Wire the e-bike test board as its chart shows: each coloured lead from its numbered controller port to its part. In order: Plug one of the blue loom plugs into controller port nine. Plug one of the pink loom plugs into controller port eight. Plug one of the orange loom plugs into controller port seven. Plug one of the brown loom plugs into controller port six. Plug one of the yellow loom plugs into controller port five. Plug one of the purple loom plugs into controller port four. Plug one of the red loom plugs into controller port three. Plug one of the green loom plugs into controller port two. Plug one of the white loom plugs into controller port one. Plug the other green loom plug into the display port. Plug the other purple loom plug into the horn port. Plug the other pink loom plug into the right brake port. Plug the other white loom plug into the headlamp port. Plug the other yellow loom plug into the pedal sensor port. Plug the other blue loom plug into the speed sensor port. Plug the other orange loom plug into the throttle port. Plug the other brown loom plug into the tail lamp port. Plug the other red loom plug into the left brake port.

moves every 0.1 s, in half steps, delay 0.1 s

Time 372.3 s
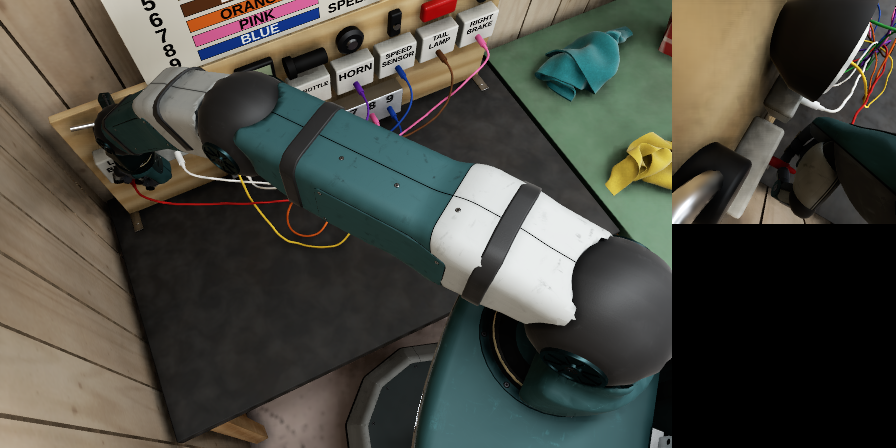C564 R397704373425566499564573525000t515536606i519556608m507545562e478598324

Rt501505498i501495498
Rt500499500i500501500
Rt500496501i500503500
Rt500495501i499505499
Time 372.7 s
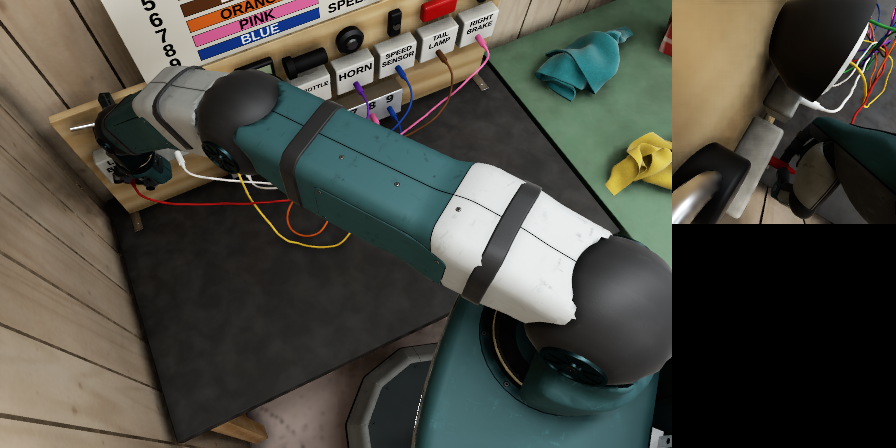C564 R397704373425566499564573524001t515535606i519556608m507545562e478598324

Rt501491500i499510499m500499505
Rt502494501m500498507
Rt502498500i499505500m500499508
R504498498m499500506
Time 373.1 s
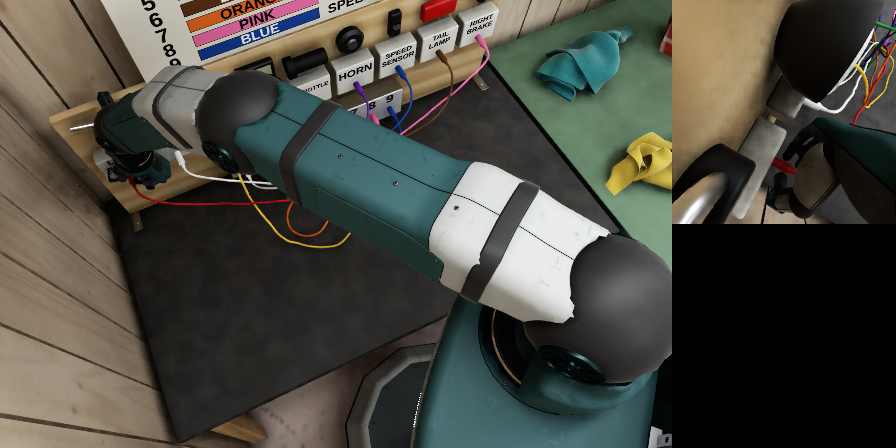C564 R396704374425566499564573525013t516527606i518566607m507544566e478598324

R517484491m499500505
R534468481
R545452459500498500500m500500502
R549446438500496500500
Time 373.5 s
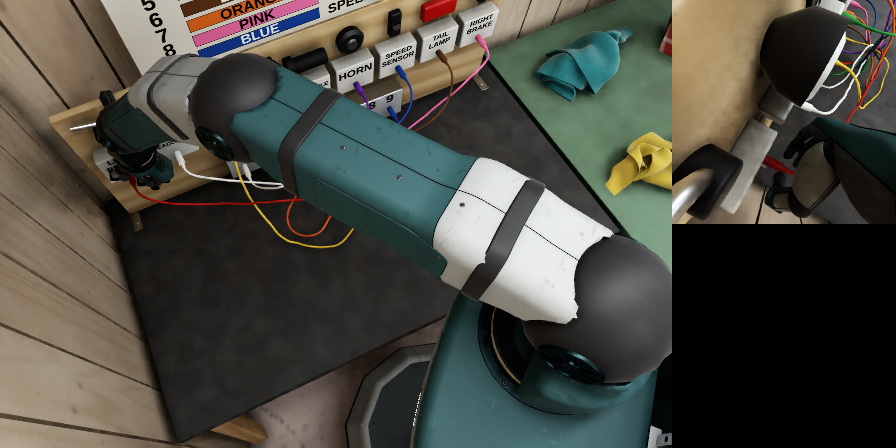C564 R398702372425566499564573525013t517528607i517567607m506543573e479591324

R541450419500492500500
R531464408500488498500t499493500i499506500
R524478406498488498500t498486505i498517508
R519486411498488498500t497487507
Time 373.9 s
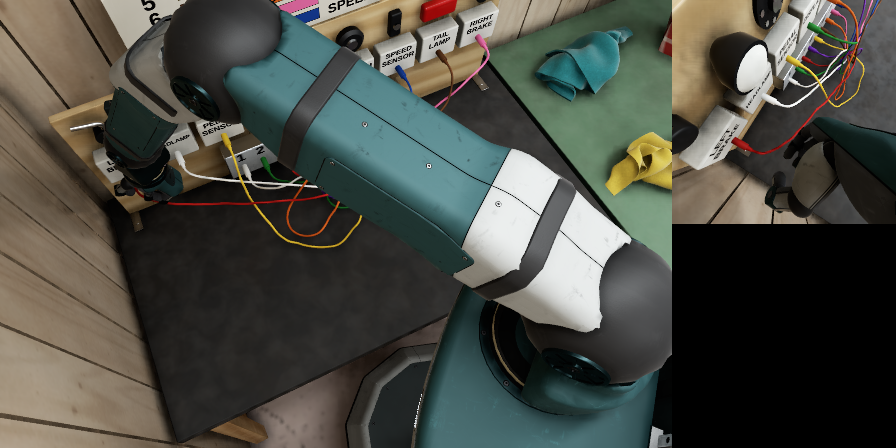C564 R408691356425566495562573528014t517527607i517568608m506544574e481570318

R514490429500490500500t498489506
R508494450500492500500
R504498474t499495502
R501500490
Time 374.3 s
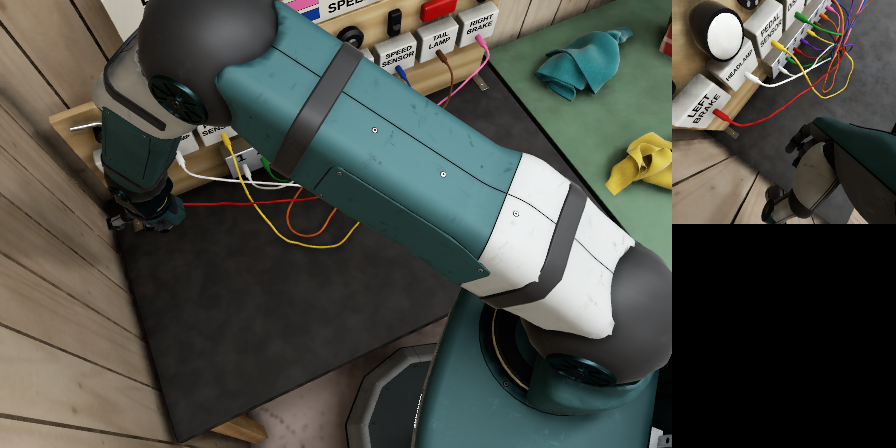C564 R411689341425566490560573532036t514512613i515583615m506544574e481563311

Rt501499501
hold
hold
hold
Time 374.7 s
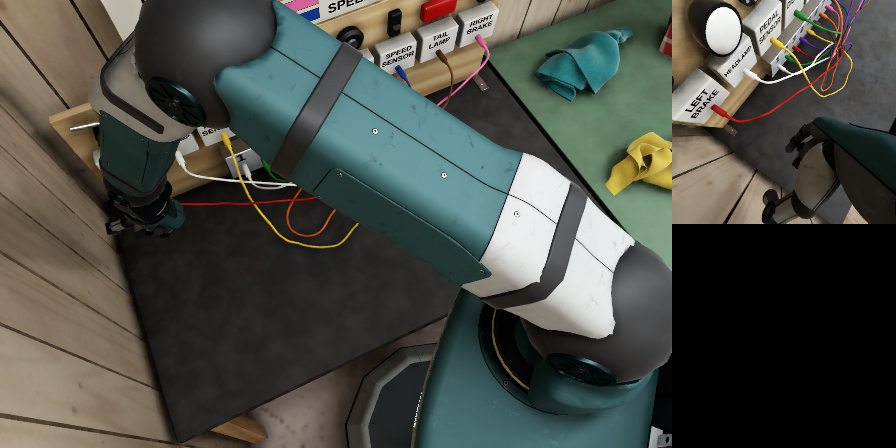C564 R412689340426566489560573532039t515510615i515584615m506544574e480562311

hold
hold
hold
hold
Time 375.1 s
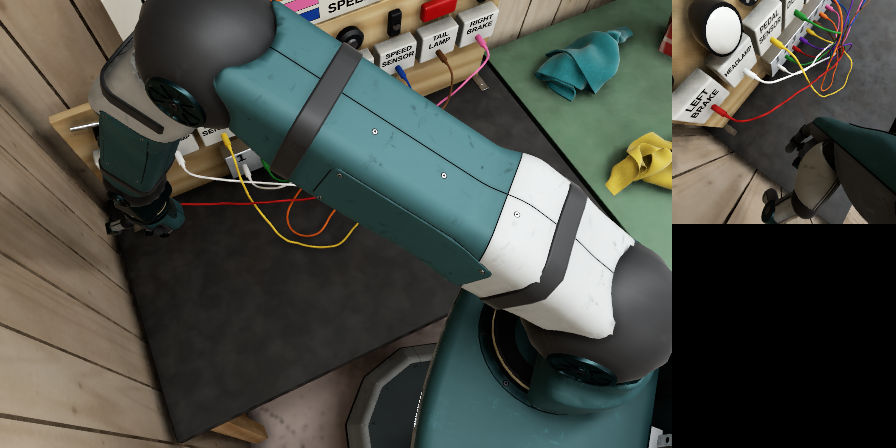C564 R412689340426566489560573532039t515510615i515584615m506544574e480562311

hold
hold
hold
hold
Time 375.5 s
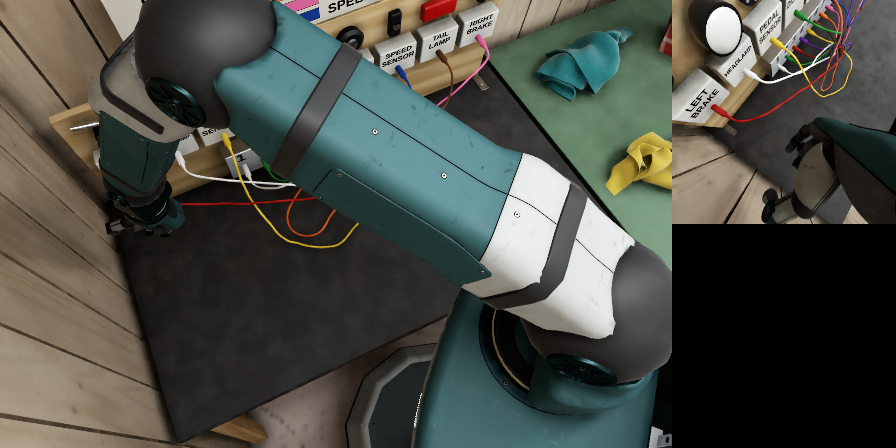C564 R412689340426566489560573532039t515510615i515584615m506544574e480562311

done
